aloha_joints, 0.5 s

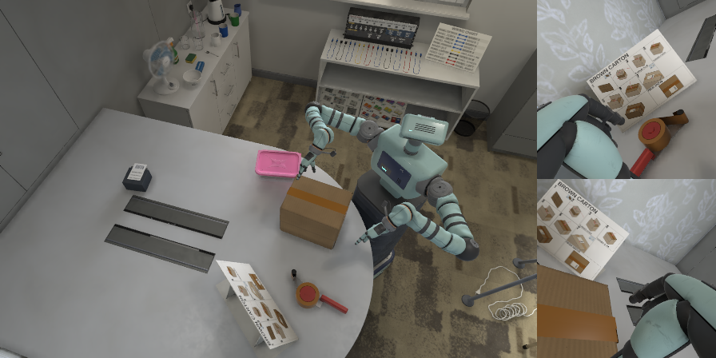R joints 75 77 -42 121 101 -94 96, 465 -195 1373, 17 20 -97, 99 -4 16, 61, tips 13 -11 103, 13 89 104, 5 37 63. L joints 79 77 -47 121 101 -91 97, 466 206 1369, 17 -21 -96, -99 -3 -16, 60, tips 13 11 103, 13 -88 104, 5 -37 62. Torso joints 435. Base. Camera 1159 526 2758, -32 -48 -82, -82 57 -2
[1.387, 1.349, -0.822, 2.107, 1.755, -1.596, 1.694, 0.75, 0.013, 0.011, 0.103, 0.013, -0.088, 0.104, 0.005, -0.037, 0.062, 1.314, 1.344, -0.731, 2.105, 1.766, -1.638, 1.679, 0.76, 0.013, -0.011, 0.103, 0.013, 0.089, 0.104, 0.005, 0.037, 0.063, 0.435, 0.000, 0.000, 0.000]

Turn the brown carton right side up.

[1.380, 1.348, -0.821, 2.098, 1.751, -1.588, 1.681, 0.75, 0.013, 0.011, 0.103, 0.013, -0.089, 0.104, 0.005, -0.037, 0.063, 1.318, 1.332, -0.738, 2.095, 1.761, -1.642, 1.679, 0.76, 0.014, -0.011, 0.103, 0.013, 0.089, 0.104, 0.005, 0.037, 0.063, 0.435, -0.009, -0.121, 0.195]
